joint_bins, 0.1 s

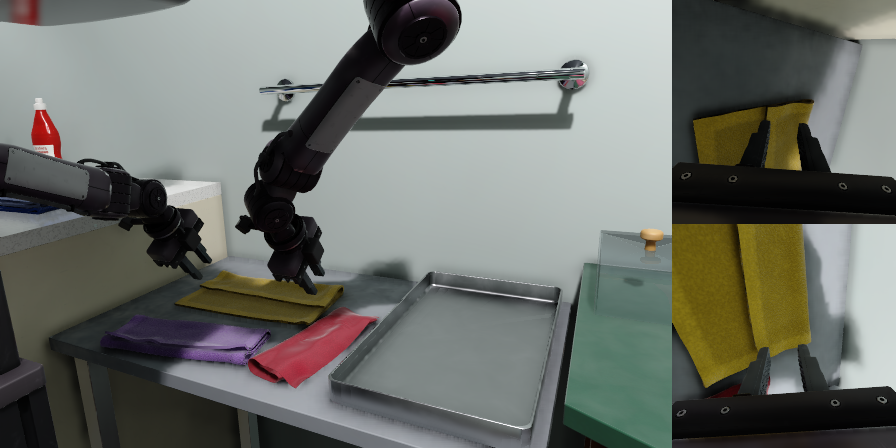R joints 56 7 -118 67 -21 -50 44, 499 3 779, 60 0 -80, 80 0 60, 30. L joints -12 -2 9 85 -7 -36 -93, 486 263 779, 60 0 -80, 80 0 60, 30. Torso joints 871. Base. Camera -257 -432 1104, 86 44 -25, 44 -90 -4

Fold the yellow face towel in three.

128 129 134 129 120 131 128 70 130 128 126 129 130 119 128 69 128 128 128 128
